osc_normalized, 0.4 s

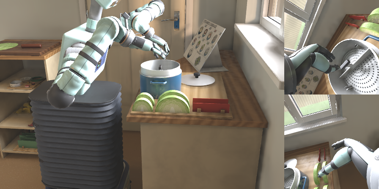R 442 -329 305, 28 77 -58, 89 -44 -15, 81, tips 13 -10 103, 18 89 104, 3 90 105. L 439 -1 199, 3 21 -98, -100 -1 -3, 20, tips 13 -23 104, 17 -56 106, 3 -56 106. Base. Camera 578 -1464 589, -15 92 -37, 99 15 -3

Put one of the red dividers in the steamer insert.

[-0.003, 0.000, 0.001, 0.000, 0.000, 0.000, -1.00, 0.000, 0.000, 0.000, 0.000, 0.000, 0.000, 0.000, 0.000, 0.000, 0.058, 0.159, 0.031, 0.083, -0.075, -0.192, 0.50, 0.000, 0.000, 0.000, 0.000, 0.000, 0.000, 0.000, 0.000, 0.000, 0.000, 0.000, 0.000]
